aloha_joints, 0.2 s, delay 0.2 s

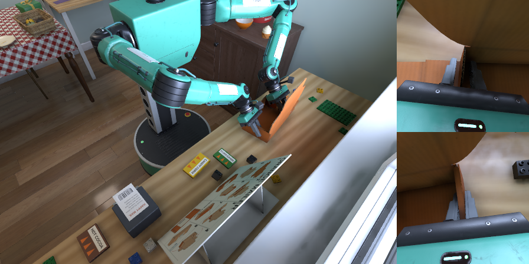R joints 96 0 -122 95 -134 62 -72, 608 109 34, 64 11 -76, 17 -99 0, 9. L joints 88 61 -120 118 19 -53 94, 603 320 23, 72 3 -70, 4 -100 0, 25. Torso joints 531. Base. Camera 921 -489 804, -50 40 -77, 64 77 -2
[1.540, 1.063, -2.098, 2.062, 0.333, -0.927, 1.643, 0.23, 1.667, -0.006, -2.123, 1.664, -2.338, 1.085, -1.254, 0.08, 0.531, 0.000, 0.000, 0.000]

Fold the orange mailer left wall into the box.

[1.571, 1.086, -2.104, 2.096, 0.402, -0.933, 1.599, 0.23, 1.664, -0.020, -2.118, 1.671, -2.330, 1.126, -1.223, 0.00, 0.531, 0.000, 0.000, 0.000]
